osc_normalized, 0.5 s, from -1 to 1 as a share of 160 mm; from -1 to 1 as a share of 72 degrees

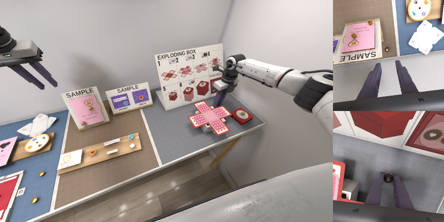R 557 -455 15, 0 0 -100, 20 -98 0, 23. L 677 336 228, 24 2 -97, -10 99 0, 36. Base. Head -16 48. Camera 146 -22 524, 64 -18 -74, -28 -96 0

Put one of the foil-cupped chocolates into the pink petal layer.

[-0.247, -0.080, 0.503, 0.000, 0.000, 0.000, 0.68, 0.000, 0.000, 0.000, 0.000, 0.000, 0.000, 0.44, 0.000, 0.000, 0.000, 0.000, 0.000]
